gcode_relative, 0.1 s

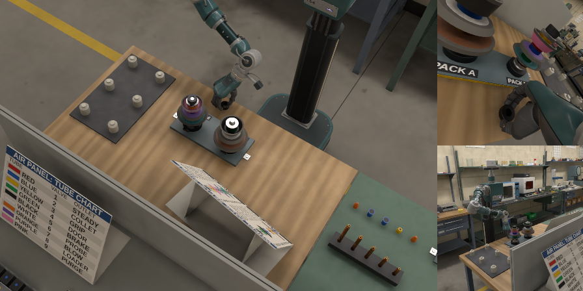R 470 -143 868, 2 1 -100, 87 -50 1, 27, tips 15 23 125, 24 65 125, 6 65 125, -10 40 63, -21 39 57. Base. Camera 1509 445 2506, -45 -26 -85, -55 83 4

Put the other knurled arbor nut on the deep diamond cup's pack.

G91 G1 X1.1 Y4.5 Z11.6 A-0.2 B-0.1 C3.0 S12.1
